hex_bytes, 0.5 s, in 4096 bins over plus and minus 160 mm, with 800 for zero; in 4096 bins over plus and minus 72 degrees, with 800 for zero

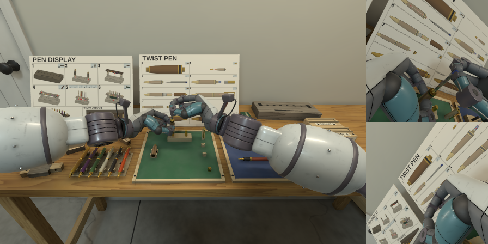R -44 277 537, -98 10 17, 17 2 99, 0, tips 25 47 133, 28 67 136, 9 55 81. L -32 364 540, 91 40 7, 12 -10 -99, 3, tips 24 -41 133, 27 -71 135, 9 -56 79. Base. Head 0 32. Camera 419, 0 53 84, 100 0 0

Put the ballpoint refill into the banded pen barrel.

75F8088017EB7147EBFFF8088287EA8077DD7EE8008007F1800800800800800800FFF800800800800800800800800800800800800800800
